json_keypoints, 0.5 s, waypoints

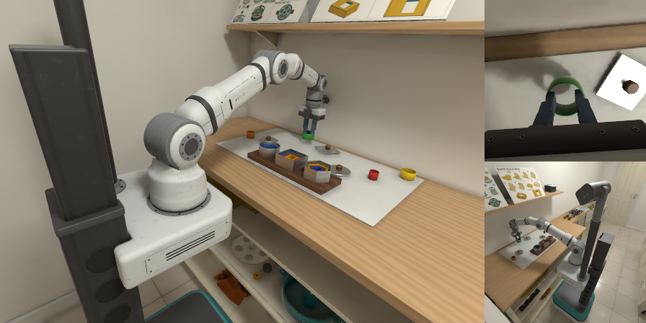R 786 126 59, 0 0 -100, 1 -100 0, 29. Base. Camera -187 -531 433, 59 68 -43, 77 -64 4
{"arm": {"points": [786.2, 126.6, 178.6, 785.6, 150.8, 58.6, 786.1, 101.7, 58.7]}, "base": [0.0, 0.0, 0.000]}

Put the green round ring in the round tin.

{"arm": {"points": [686.9, 117.4, 230.0, 686.3, 143.1, 109.9, 686.9, 90.9, 110.1]}}
